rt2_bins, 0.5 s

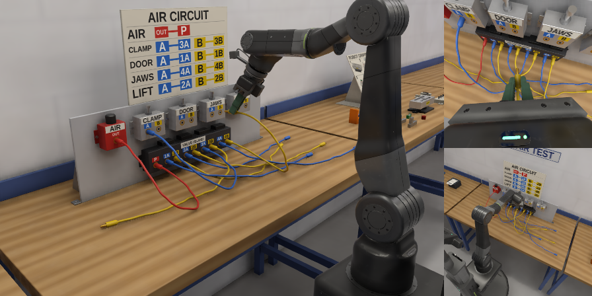R 599 11 227, 44 23 -87, 46 -89 -1, 12. Base. Camera -362 846 555, 73 -59 -34, -64 -77 -1

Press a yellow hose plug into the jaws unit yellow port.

0 191 78 103 128 127 61 255 128 128 128
